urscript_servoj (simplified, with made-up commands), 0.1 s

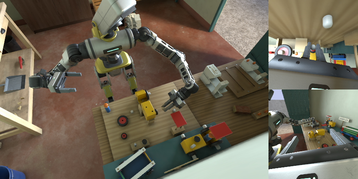R joints -15 47 53 132 -42 76 -50, 277 -247 308, 32 94 -7, 93 -30 21, 110. L joints 41 46 -32 84 -77 80 102, 493 195 70, 7 -78 -62, 99 -4 17, 18. Torso joints 369. Base. Camera 809 -86 918, -52 15 -84, 34 94 -5
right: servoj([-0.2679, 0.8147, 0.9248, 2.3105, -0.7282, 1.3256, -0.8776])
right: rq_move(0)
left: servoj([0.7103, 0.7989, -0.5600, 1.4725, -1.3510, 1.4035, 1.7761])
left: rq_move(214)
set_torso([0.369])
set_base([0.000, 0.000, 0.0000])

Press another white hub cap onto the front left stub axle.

left: servoj([0.7383, 0.7356, -0.5798, 1.3963, -1.3021, 1.4268, 1.8819])
left: rq_move(234)
set_base([0.000, 0.000, 0.0001])
